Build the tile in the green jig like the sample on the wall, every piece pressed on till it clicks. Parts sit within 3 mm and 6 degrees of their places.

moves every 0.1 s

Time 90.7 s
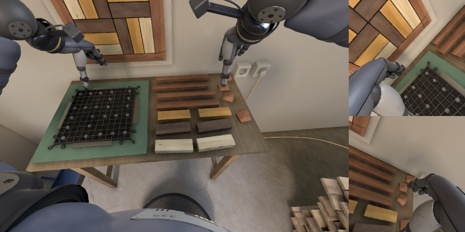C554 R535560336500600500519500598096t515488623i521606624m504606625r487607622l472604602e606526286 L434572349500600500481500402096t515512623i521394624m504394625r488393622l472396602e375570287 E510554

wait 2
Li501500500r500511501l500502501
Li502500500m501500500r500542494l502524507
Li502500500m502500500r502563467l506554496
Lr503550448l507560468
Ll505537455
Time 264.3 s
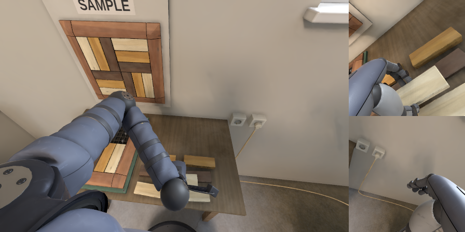C547 R615565267500600500542500591096t515488623i521606624m504606625r487607622l472604602e626550174 L503645302500600500495500400041t515481624i523426625m506425625r491460558l479459553e456577336 E524547

L458500536498501501500e434468507
L458499535498501501500r499499499l500499499
L459499534498500500500e421479487
L458500533498500500500e415490473
L455500532498500500500r500499499l500500499e417493461
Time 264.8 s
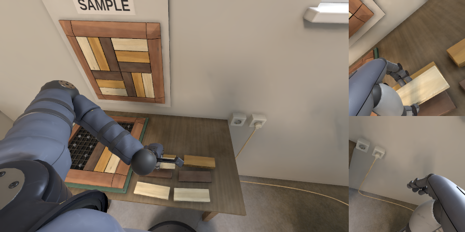C547 R615565267500600500542500591096t515488623i521606624m504606625r487607622l472604602e626550174 L481645321500600496493496400041t515481624i523426625m506425625r490458557l478458552e416565332 E524547

L452500529498501500500e427486456
L450500524e436485451
L449499520499500500500
L448499516498500500500
L447500512498501500500
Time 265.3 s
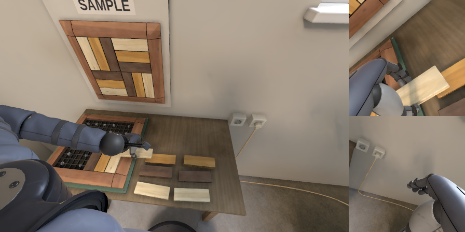C547 R615566267500600500542500591096t515488623i521606624m504606625r487607622l472604602e626550174 L454645332500600492492492401041t515481624i523426625m506425625r490458556l478458551e383557306 E524547

L446500508498501500500
L446500504498500500500
L446500500498500501500
L446500497498501501500
L446500495498501500500e490487453
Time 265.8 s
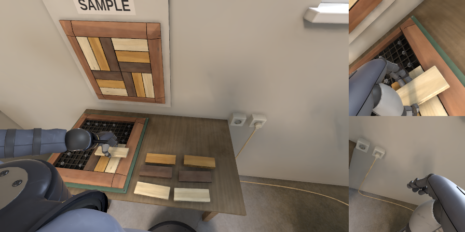C547 R615565267500600500542500591096t515488623i521606624m504606625r487607622l472604602e626550174 L425645333499599488491488401041t515481624i523426625m506425625r490458556l478458551e370550277 E524547

L446500492498501500500e494485458
L447500490498501500500e498481468
L447500488497501501500e500476476
L448500487
L450500485498501500500
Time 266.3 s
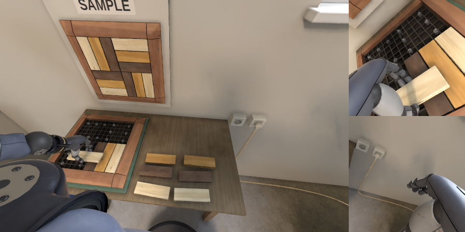C547 R615565267500600500542500591096t515488623i521606624m504606625r487607622l472604602e626550174 L396645327498599484489484402041t515481624i523426625m506425625r490458556l478458551e368539261 E524547

L452500485497501500500
L461500489t501471492r500499500
L474500493499500501500
L487500496
hold
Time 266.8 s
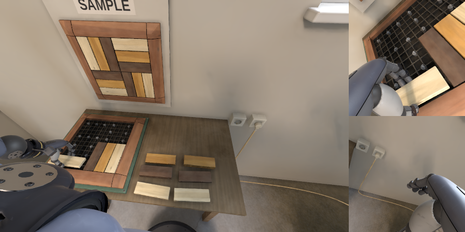C547 R615565267500600500542500591096t515488623i521606624m504606625r487607622l472604602e626550174 L381645323498598482489481402041t514481624i523426625m506425625r490457556l478458551e372526266 E524547

hold
hold
hold
hold
L501504500500499499500
L501508499500498498500
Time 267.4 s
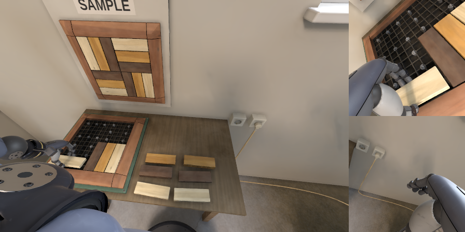C547 R615565267500600500542500591096t515488623i521606624m504606625r487607622l472604602e626550174 L381646323499598482489482402041t513481624i523426625m506425625r490457556l478458551e371527267 E524547

L500510499500498498500t504471492
L500509500
L501507500
L500505500t502478495i499512498m500511497
Lt500492499i500504499m500504499
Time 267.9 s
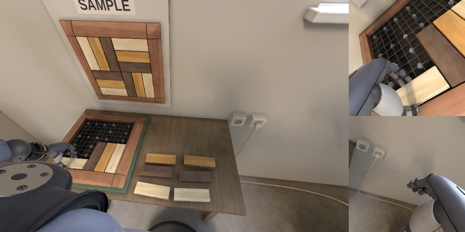C547 R615565267500600500542500591096t515488623i521606624m504606625r487607622l472604602e626550174 L381650323500598482490482402041t514482624i523426625m506425625r490457556l478458551e370531266 E524547

Lt500501500i500499500m500499500
Lt500501500i500497500m500497500
Lt500502500i500496500m500496500
Lt500503500i500496500m500496500
Lt500504500r500501502l500501504
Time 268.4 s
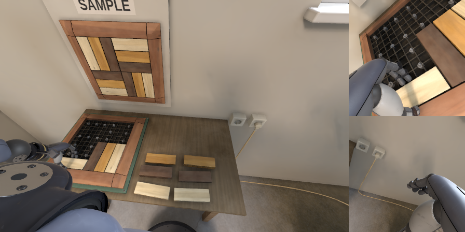C547 R615565267500600500542500591096t515488623i521606624m504606625r487607622l472604602e626550174 L381650322500598481491482402050t514486625i524421625m506421625r490457556l478458551e370531266 E524547

Lr500502506l500501503
L500499500t501501500r500501504l501502506
L500492498500498500500l500501503
L501485496500495500500r500500502l500500503
L501485492500491501500l500500502
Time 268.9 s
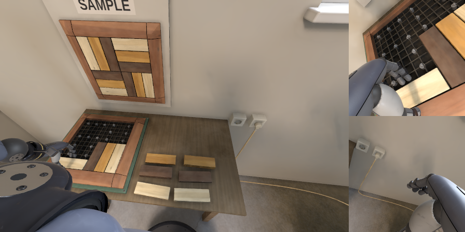C547 R615565267500600500542500591096t515488623i521606624m504606625r487607622l472604602e626550174 L381646321501598481495481402052t515487625i524420625m506420625r490459562l478460557e370529263 E524547

L502491488500487501500r500500502
L503496486500484501500t500499500r500500502l501500501
L503500487500484501500l501500501
L502502489500487500500r500500502
L502504492499490500500
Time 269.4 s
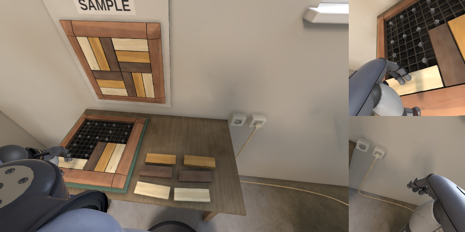C547 R615565267500600500542500591096t515488623i521606624m504606625r487607622l472604602e626550174 L383645315505598482521482404052t515487625i524420625m506420625r490459565l479461559e369538245 E524547

L501509495499494500500r500501501
L500513499r500501501
L500514500
L500515498
L500515498i501496501m501497501
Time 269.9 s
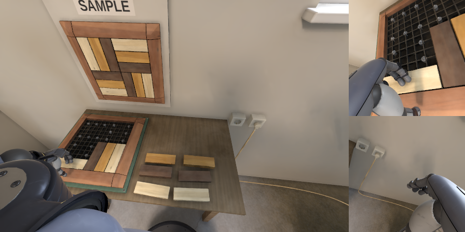C547 R615566267500600500542500591096t515488623i521606624m504606625r487607622l472604602e625550175 L382649316505599485525484404048t515487625i523424624m506423624r490460566l479461559e368543243 E524547

Li501494502
Li502493502m501495502
Li502492502m501494502
L500512497t500501500i502490502m501492502
L500502497i502489502m501491502e500496506
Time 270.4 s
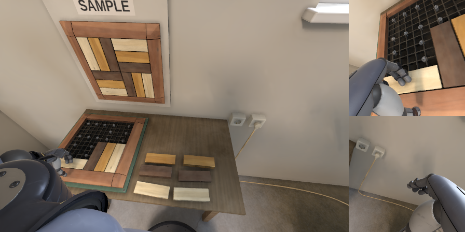C547 R615566267500600500542500591096t515488623i521606624m504606625r487607622l472604602e625550175 L382648316505599485525485405049t515487625i523423625m506422625r490460566l479461559e368544242 E524547

L502493498i502488502m501491502
L516490504498502500500
L532490509499503500500i500499500m499500500
L545494511501504501500i499505499m499504499
L551498511502504501500i499506499
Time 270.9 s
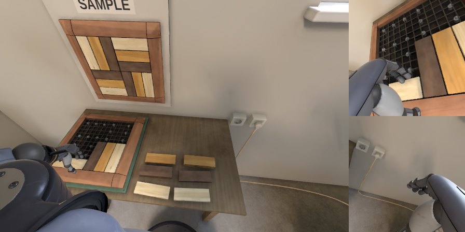C547 R615565267500600500542500591096t515488623i521606624m504606625r487607622l472604602e626550175 L397644318503599484521484404056t515488625i524416626m506417626r490460566l479461559e369545243 E524547

L552500513502504500500
L552500514501504500500m500501500
L552500514502504500500m500501500e497510548
L552500513502504500500e501501564
L553500511502504500500e508497575
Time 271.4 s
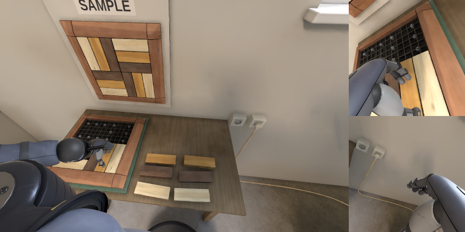C547 R615566267500600500542500591096t515488623i521606624m504606625r487607622l472604602e626550174 L426644324502599487514487402054t515488625i524419625m506419625r490460566l479461559e368553266 E524547

L554500510502503501500e516502578
L554500509502503500500e522507574
L554500508502504500500e530511568
L554500506502504500500e534515562
L554500505502504500500e541517558
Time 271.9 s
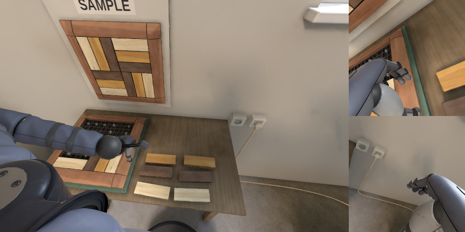C547 R615565267500600500542500591096t515488623i521606624m504606625r487607622l472604602e626550174 L455644328501600491508491401053t515488625i524419625m506419625r490460566l479461559e382557304 E524547

L554501503502504500500e546516554
L555500502502504500500
L555500501502504500500
L554500499502504500500
L554500497502504500500e556514530
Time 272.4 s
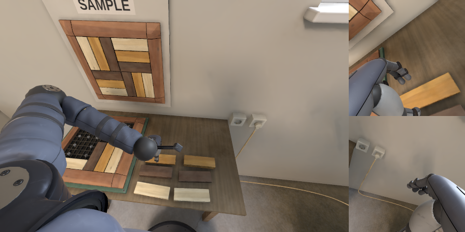C547 R615565267500600500542500591096t515488623i521606624m504606625r487607622l472604602e626550174 L484644329500600495501495400053t515488625i524419625m506419625r490460566l479461559e409566328 E524547

L554499496502504500500e559511525
L554499495503505500500e557511519
L554500495503505499500e555512513
L553501494502504499500e554511508
L553500494502504500500e553511504
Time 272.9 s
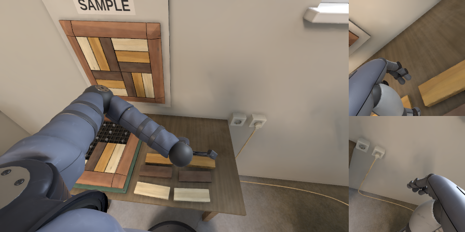C547 R615566267500600500542500591096t515488623i521606624m504606625r487607622l472604602e626550174 L513645326500600499493499400053t515488625i524419625m506419625r490460566l479461559e440572337 E524547

L549502494502504500500e549510500
L544506495502503499500e542508498
L530511497502502499500
L516513499
L505510500
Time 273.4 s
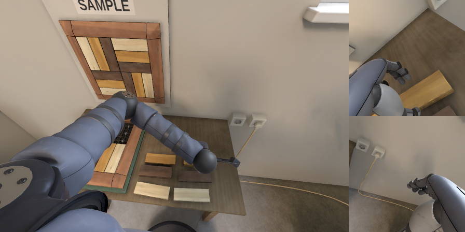C547 R615566267500600500542500591096t515488623i521606624m504606625r487607622l472604602e626550174 L530649324500600502489502401053t515488625i524419625m506419625r490460566l479461559e459577336 E524547

hold
hold
hold
L500505499
L499511499
